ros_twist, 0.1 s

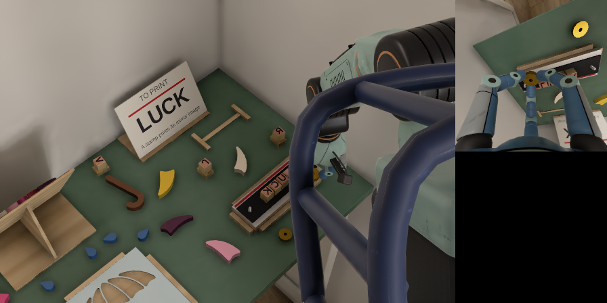R 397 -175 85, 6 -4 -100, 73 69 2, 20, tips 0 -19 146, 16 10 146, -15 9 146. Camera -45 441 1152, 45 -39 -80, -65 -76 1

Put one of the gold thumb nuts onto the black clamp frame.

twist: {linear: {x: 0.062, y: -0.031, z: -0.001}, angular: {x: -0.26, y: -0.13, z: 1.69}}
gripper: {position: 0.006}
thumb: {thumb_x: 0.000, thumb_y: 0.000, thumb_z: 0.000}
index: {index_x: 0.000, index_y: 0.000, index_z: 0.000}
middle: {middle_x: 0.000, middle_y: 0.000, middle_z: 0.000}
